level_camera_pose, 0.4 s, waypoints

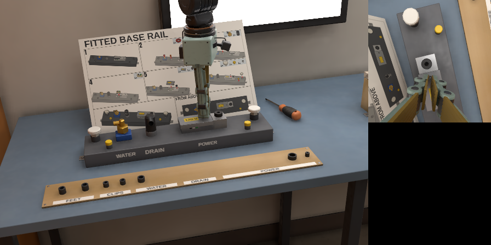R 23 575 1234, 0 100 0, -20 0 -98, 7. Base. Camera 677, -3 45 89, 100 6 0
R506644558500600500480500402007 B500500500

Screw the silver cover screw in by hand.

R507644559500600500425500433000
